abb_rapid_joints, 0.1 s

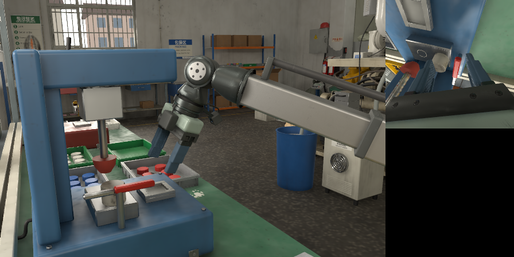R joints 51 109 200 213 9 -84 -66, 678 -720 250, 38 -22 -90, -21 92 -32, 60. Camera 934 -29 477, -43 -88 -21, -90 44 -3
MoveAbsJ [50.9,108.9,200.1,212.9,9.0,-84.1,-65.8], vmax, fine, tool0;
g_MoveTo 60.3;

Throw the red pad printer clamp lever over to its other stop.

MoveAbsJ [52.1,107.6,202.4,215.0,16.8,-83.9,-56.5], vmax, fine, tool0;
